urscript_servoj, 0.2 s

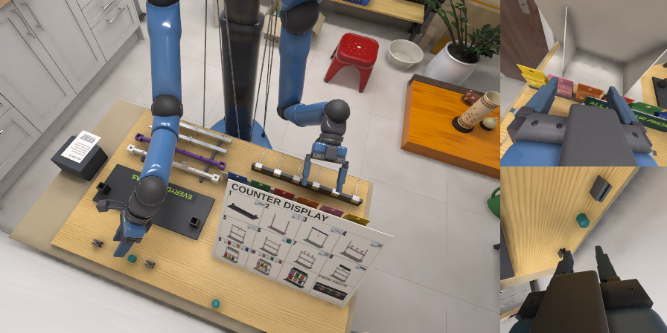R joints -14 48 59 -33 -79 -103, 792 -163 937, 54 -42 -73, 81 50 31, 44. L joints 34 5 137 29 -88 -20, 516 380 1017, 86 0 -50, 0 -100 0, 94. Torso joints 593. Base. Camera 909 195 1763, -48 -4 -88, -19 98 5
servoj([-0.2421, 0.8400, 1.0304, -0.5760, -1.3784, -1.8035]) # right
rq_move(136) # right
servoj([0.5939, 0.0953, 2.3952, 0.5039, -1.5371, -0.3454]) # left
rq_move(0) # left
set_torso([0.593])
set_base([0.000, 0.000, 0.0000])

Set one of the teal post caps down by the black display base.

servoj([-0.2527, 0.8046, 1.0713, -0.6015, -1.3196, -1.9398]) # right
set_base([0.000, 0.000, 0.0002])
